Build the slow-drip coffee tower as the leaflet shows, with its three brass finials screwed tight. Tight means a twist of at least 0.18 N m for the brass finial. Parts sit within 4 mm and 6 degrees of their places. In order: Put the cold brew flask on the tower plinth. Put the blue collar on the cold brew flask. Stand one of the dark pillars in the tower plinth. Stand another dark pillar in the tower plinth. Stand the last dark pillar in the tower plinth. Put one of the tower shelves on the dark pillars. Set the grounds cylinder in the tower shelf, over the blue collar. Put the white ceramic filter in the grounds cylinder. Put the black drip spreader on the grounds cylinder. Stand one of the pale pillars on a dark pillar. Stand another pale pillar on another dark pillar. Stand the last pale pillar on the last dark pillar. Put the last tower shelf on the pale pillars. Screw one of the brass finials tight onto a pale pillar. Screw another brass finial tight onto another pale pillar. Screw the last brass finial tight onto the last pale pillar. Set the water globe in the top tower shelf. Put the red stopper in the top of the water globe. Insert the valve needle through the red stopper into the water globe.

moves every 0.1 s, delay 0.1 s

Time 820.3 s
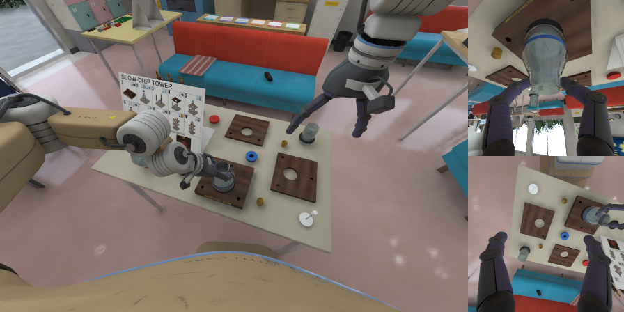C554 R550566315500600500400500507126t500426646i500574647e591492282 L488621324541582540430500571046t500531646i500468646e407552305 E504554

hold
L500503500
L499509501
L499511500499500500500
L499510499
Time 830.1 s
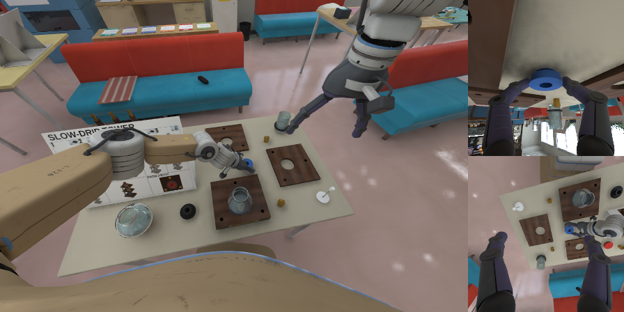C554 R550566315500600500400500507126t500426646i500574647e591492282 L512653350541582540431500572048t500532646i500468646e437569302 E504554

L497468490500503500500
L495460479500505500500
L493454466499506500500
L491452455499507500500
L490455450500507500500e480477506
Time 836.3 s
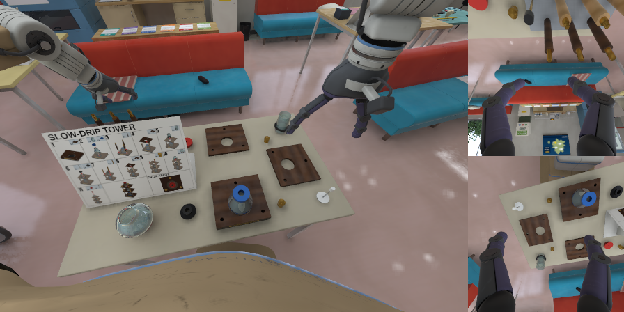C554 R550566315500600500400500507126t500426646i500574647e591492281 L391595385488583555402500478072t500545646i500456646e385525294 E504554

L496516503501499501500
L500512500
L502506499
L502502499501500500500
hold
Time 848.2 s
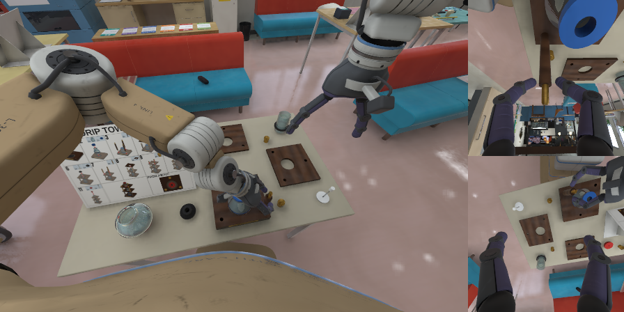C554 R550566315500600500400500507126t500426646i500574647e591492282 L523616297556582512477501597037t500527646i500473646e438536310 E504554

L494480498t500501500
L493480498
L492479498
L489480500500499500500
L480480507500496500500
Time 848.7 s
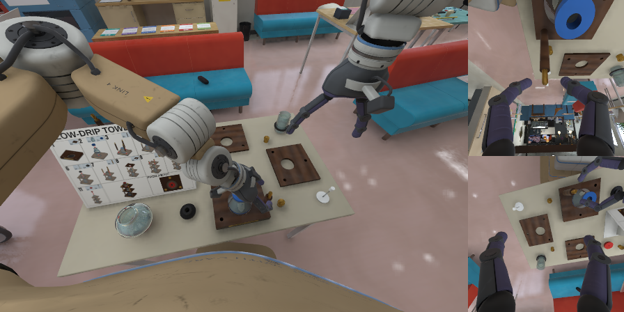C554 R550566315500600500400500507126t500426646i500574647e591492282 L519606296556582513477500597048t500533646i500468646e435527310 E504554

L469480515500494500500e466481497
L457479523500492500500
L449480527500490500500
L445481531500488500500
L445483531500488500500
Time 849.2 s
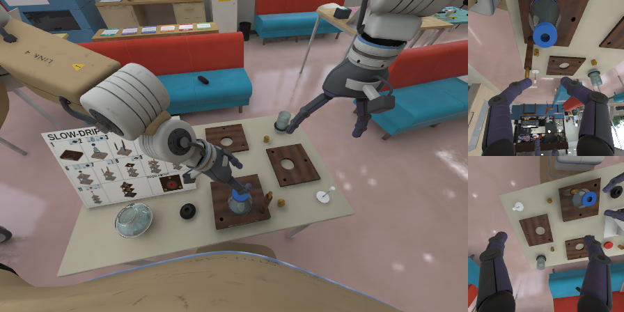C554 R550566315500600500400500507126t500426646i500574647e591492282 L502595306554582520465500594048t500533646i500468646e416518307 E504554

L444483533500487501500e443495476
L444484533500486501500e448494472
L444484533500486501500
L445485533500485500500
L445485533500484500500
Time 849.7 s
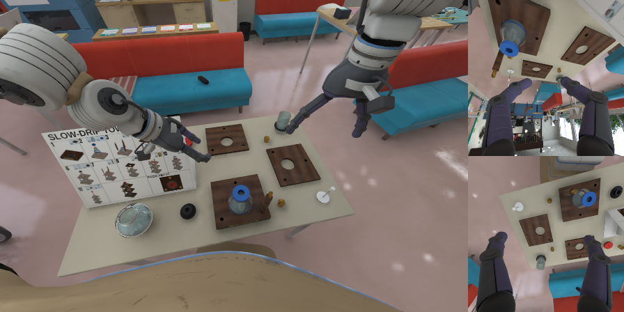C554 R550566315500600500400500507126t500426646i500574647e591492282 L473588323548582532445500583048t500533646i500468646e388516294 E504554

L445485533500484501500
L445486533500484501500
L444487534500483501500e484501481
L445489534501482501500e488501485
L445491534501481501500e493500490
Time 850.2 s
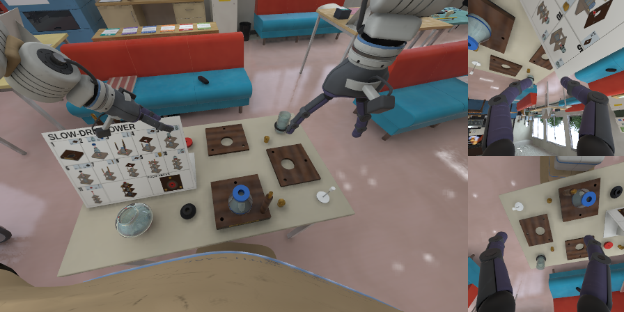C554 R550566316500600500400500507126t500426646i500574647e591492282 L444581341538582543423501564048t500533646i500468646e373519281 E504554

L446496533500480501500
L444499534500479501500
L445504533501479501500
L445508533501478501500
L445513532501477501500
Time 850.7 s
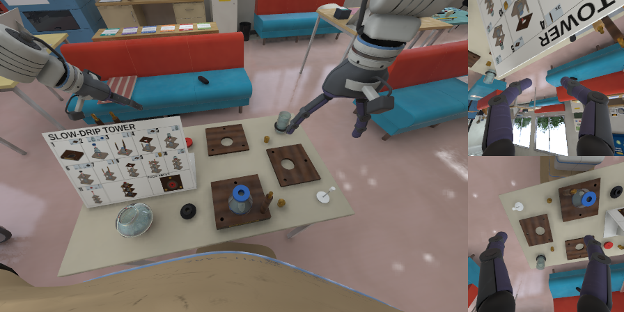C554 R550566316500600500400500507126t500426646i500574647e591492282 L415580359521582553406501535048t500533646i500468646e370521277 E504554

L447515531501478501500
L447517531501478502500e512504518
L448519531501478502500e516504522
L454520528501479501500
L460521524501482501500
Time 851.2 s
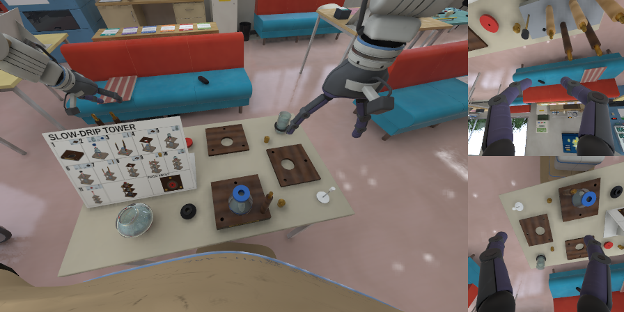C554 R550566316500600500400500507126t500426646i500574647e592492282 L385589376499582557400501496048t500533646i500468646e374524283 E504554

L474519516501487501500
L485517509501492501500
L495515504
L500511501
L502506499
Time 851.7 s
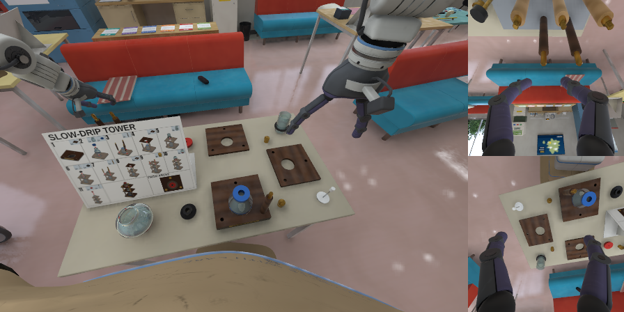C554 R550566315500600500400500507126t500426646i500574647e592492281 L371599383487582555403501476048t500533646i500468646e379529290 E504554

hold
hold
hold
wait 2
L503498498
hold
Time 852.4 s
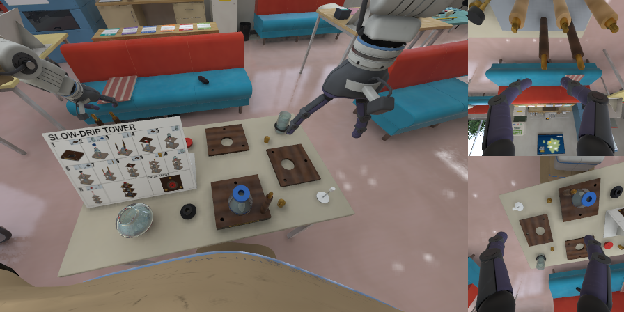C554 R550566315500600500400500507126t500426646i500574647e592492282 L372601384487582556403500476048t500533646i500468646e380530290 E504554

hold
hold
L502509498t500495500i500504500
L503522497
L502530498i500504500
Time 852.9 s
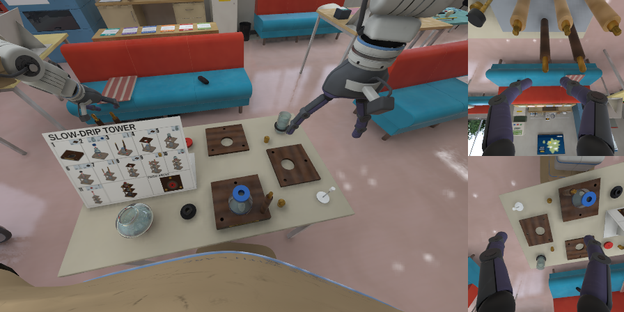C554 R550566315500600500400500507126t500426646i500574647e592492282 L372604383487582556403500476044t500530646i500470646e379531291 E504554

L501529498t500496500i500504500
L501525498t500496500i500504500
L501520498t500496500i500504500
L501511498t500496500i500504500
Lt500496500i500504500
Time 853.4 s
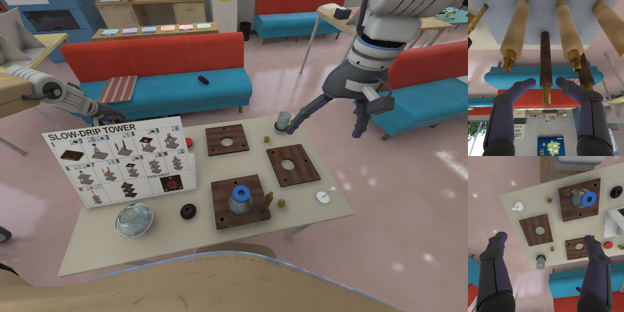C554 R550566315500600500400500507126t500426646i500574647e592492282 L372618383487582556403500476032t500524646i500476646e381539292 E504554

Lt500496500i500504500
Lt500496500i500504500
Lt500496500i500504500
Lt500496500i500504500
Lt500496500i500504500
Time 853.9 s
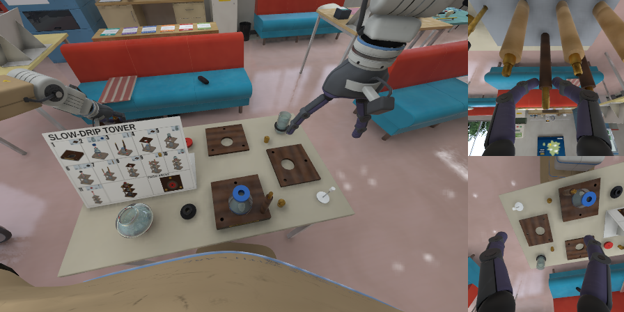C554 R550566315500600500400500507126t500426646i500574647e592492282 L373619383487582556403500476020t500518646i500481646e381539292 E504554

Lt500496499i500506498
Lt500488495i500518492
Lt500481490i500529485
Lt500479489i500531484
Lt500479490
hold
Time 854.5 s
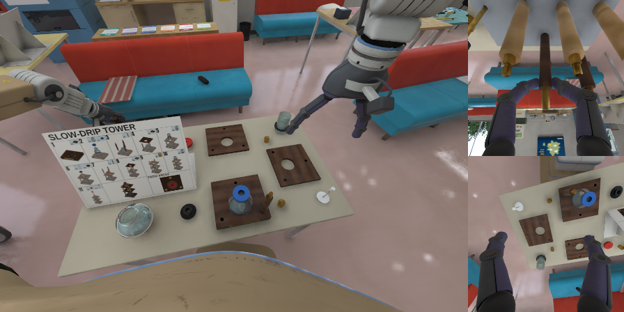C554 R550566315500600500400500507126t500426646i500574647e592492282 L373619383487582556403500476016t500515645i500483645e381539292 E504554

hold
hold
L501490498
L501482498
L501477499
L503476500500501500500
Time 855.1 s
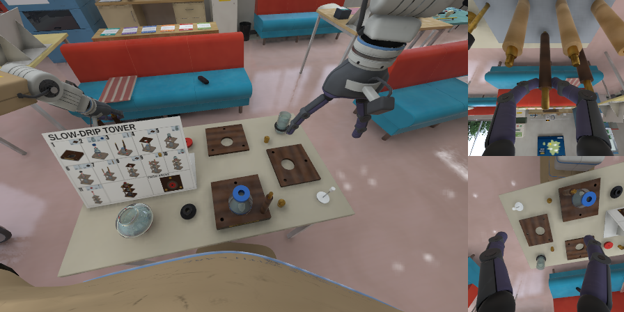C554 R550566315500600500400500507126t500426646i500574647e592492281 L373615383487582556403500476015t500515645i500483645e380538291 E504554

L512475504500506500500
Re498501501 L522474509500512500500e510486508
L535474510499518501500
L544474508499522501500
L552476504500526500500
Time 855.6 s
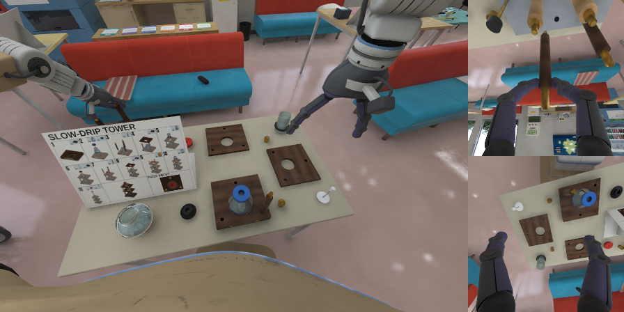C554 R550566315500600500400500507126t500426646i500574647e592492281 L383602387497582557400500496015t500515645i500483645e382531293 E504554

L554479500500526500500
L558480495500527500500
L560480491500527499500
L562482486500527499500
L563482483500527499500e513488507
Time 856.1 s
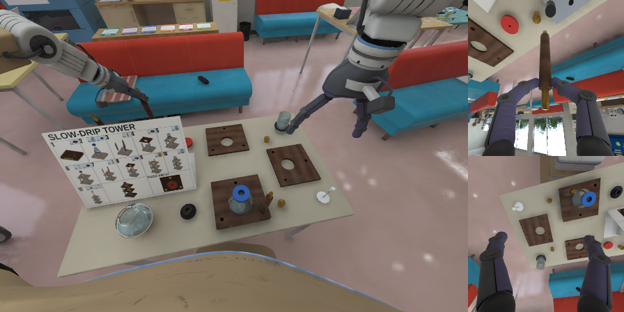C554 R550566315500600500400500507126t500426646i500574647e591492281 L413593386523582552409500541015t500515645i500483645e385525295 E504554

L565483481500527500500e516487508
L565484479500527500500e519489510
L564487476500526500500e519492510
L564488471500526499500e520492510
L559493464500525499500
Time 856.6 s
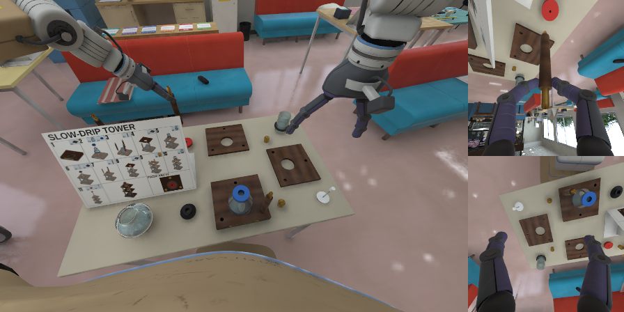C554 R550566315500600500400500507126t500426646i500574647e591492281 L446586375544582536438499578015t500515645i500483645e392519298 E504554

L553498456500524499500
L542504448499523500500
L534509441499523500500
L527511438500521499500
L524513435500520499500e491504496
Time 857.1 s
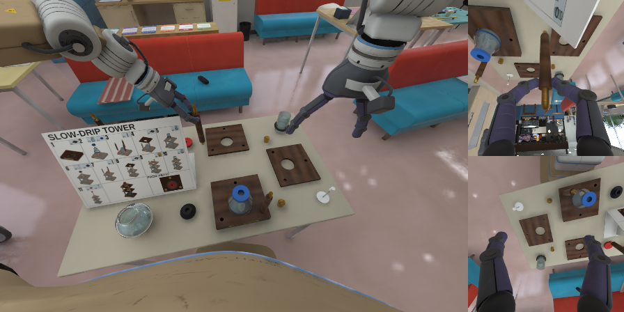C554 R550566315500600500400500507126t500426646i500574647e591492281 L469587350555582515475499597015t500515645i500483645e394518299 E504554

L520514435499519500500e495503498
L519515435499518500500e499504500
L520515435499517500500
L519515436499516500500
L518516437499515500500
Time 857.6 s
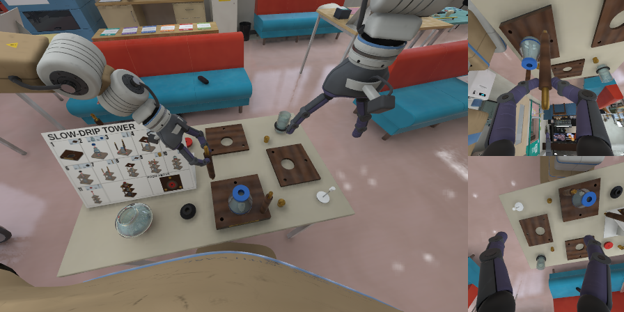C554 R550566315500600500400500507126t500426646i500574647e591492282 L480595317557582497507499600015t500515645i500483645e391519298 E504554

L517519438499514499500
L514519450499511499500
L511519461500509500500e516512511
L507517477500506500500e513510508
L503514489
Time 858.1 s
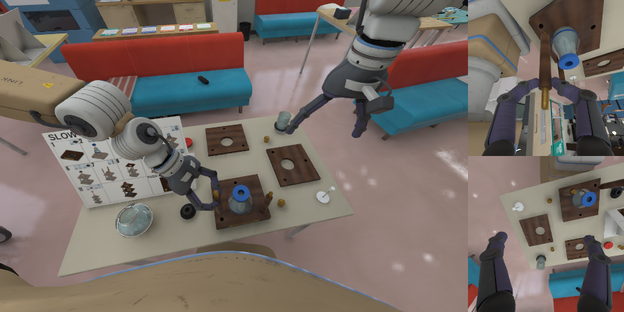C554 R550566316500600500400500507126t500426646i500574647e591492282 L487606291555582485527499596015t500515645i500483645e397526303 E504554

L500508496
hold
hold
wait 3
L499499500
hold
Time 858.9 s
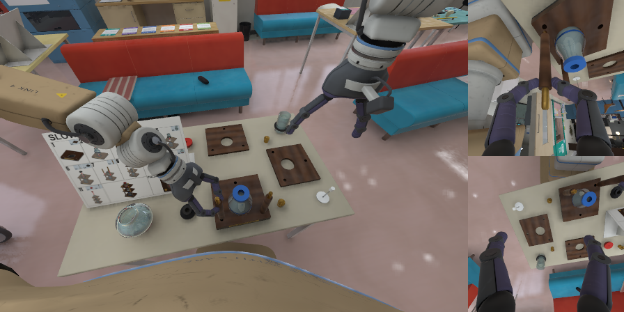C554 R550566315500600500400500507126t500426646i500574647e591492282 L488609290555582484528500596015t500515645i500483645e398529304 E504554

hold
hold
L500504499
L501509499499500500500
L501510499
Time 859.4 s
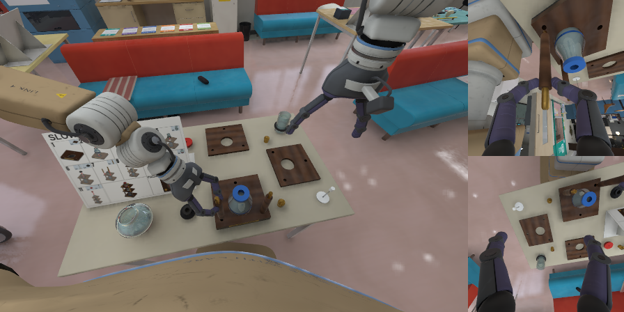C554 R550566315500600500400500507126t500426646i500574647e591492282 L487610290555582484528500596015t500515645i500483645e398529303 E504554

L500509499499500501500
L499508499
L500507499
L500504499
hold
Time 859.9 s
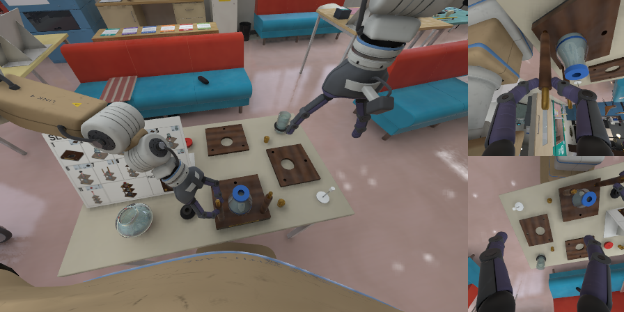C554 R550566315500600500400500507126t500426646i500574647e591492282 L487615290555582483528502596015t500515645i500483645e399533304 E504554

hold
hold
L500502499
L500506499
L500508499
L500507499
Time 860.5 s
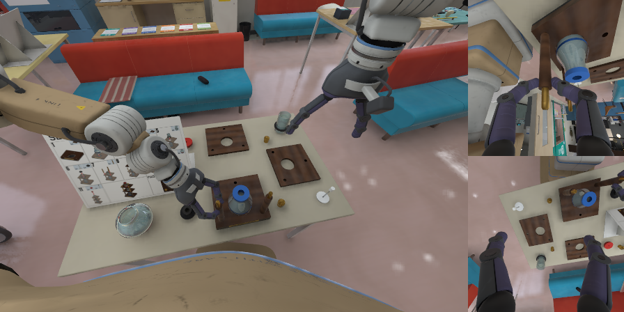C554 R550566315500600500400500507126t500426646i500574647e591492282 L487617290555582483528502596015t500515645i500483645e399535304 E504554

L500504499
hold
L500501499
hold
Lt500485493i500524490
L500500499t500495498i500509497
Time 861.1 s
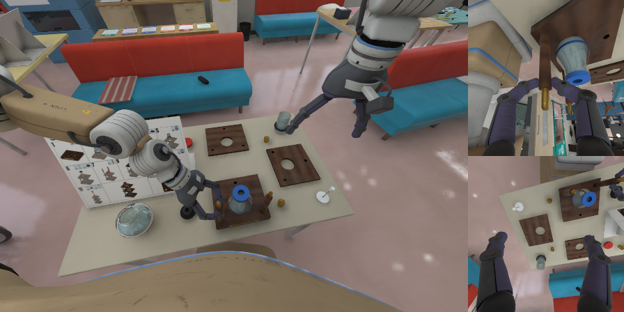C554 R550566316500600500400500507126t500426646i500574647e591492282 L487619290555582483528501596016t500515645i500483645e399537305 E504554

L500499499t500501500i500499500
Lt500503500i500497500
L500498498t500504500i500495500
L498491499501500500500t500516500i500486500
L496484500i500487501
L494480501t500510501i500491501
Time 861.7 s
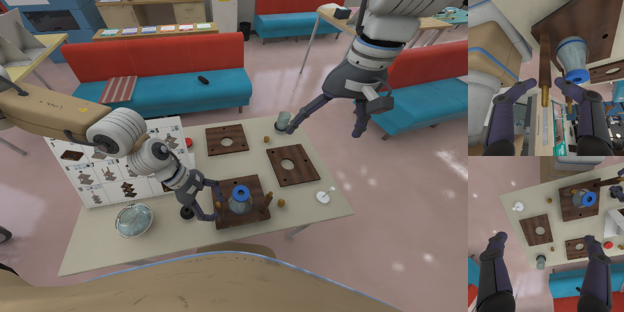C554 R550566315500600500400500507126t500426646i500574647e591492282 L487617290555582483528501596037t500527645i500474646e399536304 E504554

L494480500
L494480501
L495480501e494484495
L494480502500500500500e492484494
L491479503500499500500e489484491
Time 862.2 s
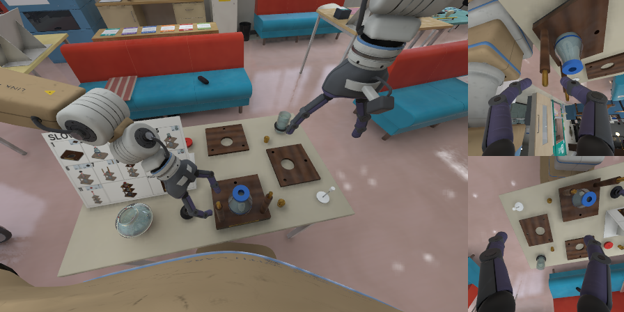C554 R550566315500600500400500507126t500426646i500574647e591492282 L484607291555582484528500596048t500533646i500468647e395528302 E504554

L482479509500496500500
L471479517500492500500
L460478525500488500500
L453479530500486500500
L449480534500484500500
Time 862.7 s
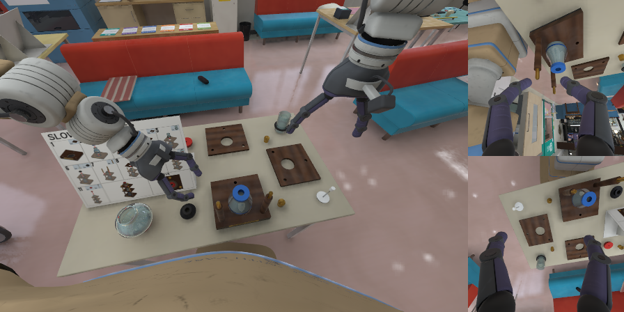C554 R550565315500600500400500507126t500426646i500574647e591492282 L470596300557582492515500599048t500532646i500468647e382522291 E504554

L448481535500482500500e471501463
L448482536500481501500e476500467
L448483536500480501500e482502472
L448484536500479501500e487503477
L447483537500478501500
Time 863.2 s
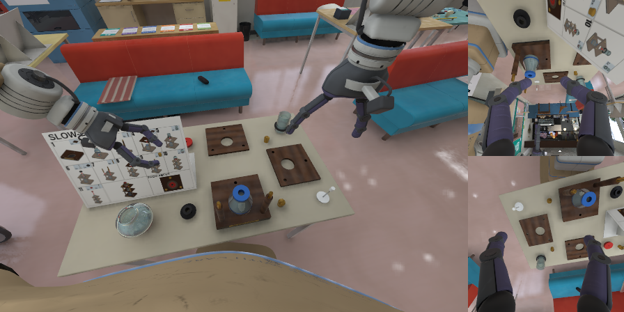C554 R550566316500600500400500507126t500426646i500574647e591492282 L443587319557581510482500598048t500532646i500468647e366523272 E504554

L447483536500477501500
L447484536500476501500
L447486537500475501500
L448489537500474502500
L450493535500474502500
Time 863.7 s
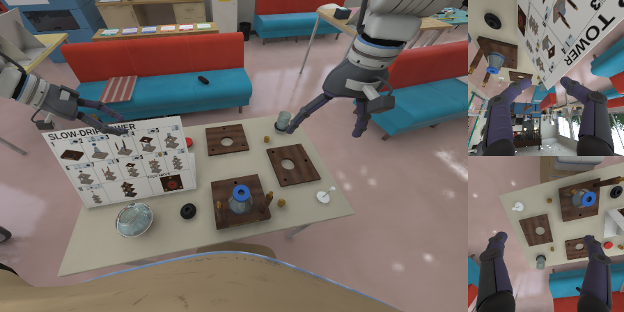C554 R550566316500600500400500507126t500426646i500574647e591492282 L415580339549581532444501583048t500532646i500468647e362524264 E504554

L451496534500473502500
L454501532501473501500
L454504532501473501500e505497510
L456508531500474502500e506495512
L457510530500473502500
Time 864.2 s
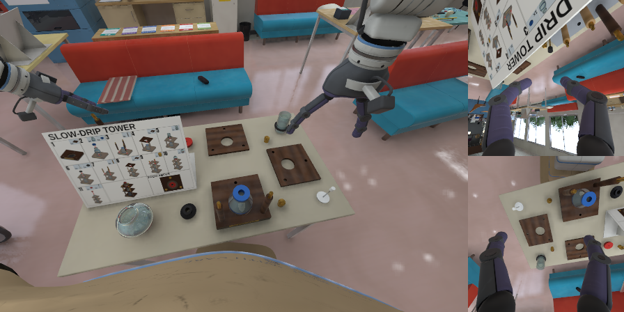C554 R550566316500600500400500507126t500426646i500574647e592492282 L390580356529582550413502549048t500532646i500468647e363524266 E504554

L459514528501473502500
L459515528501473501500
L460515528501474501500
L461516527500474501500
L465518525500475502500
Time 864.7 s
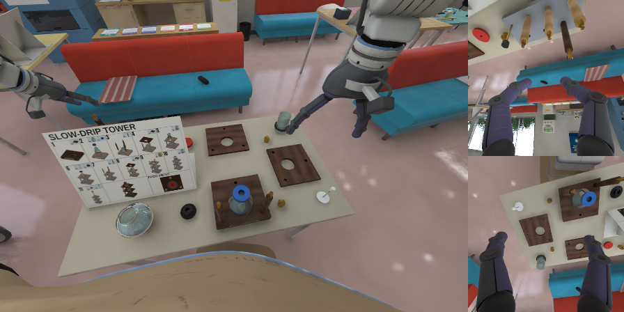C554 R550566316500600500400500507126t500426646i500574647e592492282 L368588371504582557400502506048t500532646i500468647e368524275 E504554

L470519522501478502500
L479519515501484502500
L487518509501490501500
L494515503
L499512500500498501500
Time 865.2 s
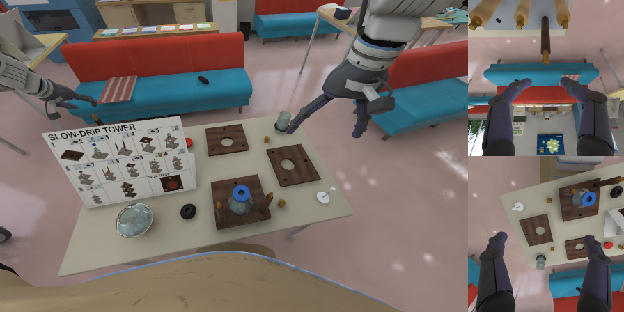C554 R550566315500600500400500507126t500426646i500574647e592492281 L355599380488582555403501477048t500532646i500468647e376529287 E504554

L501507499
hold
hold
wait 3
L502497497
hold
